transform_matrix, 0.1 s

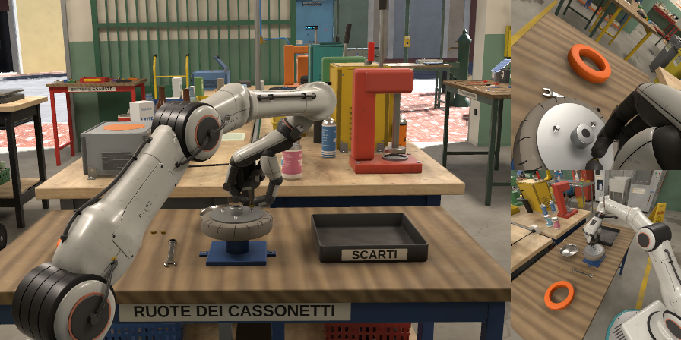R 676 97 117, -2 4 -100, -35 94 5, 0, tips 25 52 154, 26 81 157, 9 63 91, -14 60 81, -31 59 74. Base. Camera -445 -710 523, 80 56 -22, 57 -82 -2
matrix: -0.937 -0.349 -0.016 0.676 -0.349 0.936 0.044 0.097 0.000 0.047 -0.999 0.117; gripper: 0.000; thumb: 0.025 0.052 0.154; index: 0.026 0.081 0.157; middle: 0.009 0.063 0.091; ring: -0.014 0.060 0.081; little: -0.031 0.059 0.074
base: 0.000 0.000 0.000

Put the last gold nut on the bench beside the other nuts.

matrix: -0.940 -0.341 -0.017 0.676 -0.341 0.939 0.043 0.098 0.001 0.046 -0.999 0.123; gripper: 0.001; thumb: 0.025 0.056 0.153; index: 0.027 0.076 0.155; middle: 0.009 0.062 0.092; little: -0.030 0.059 0.073
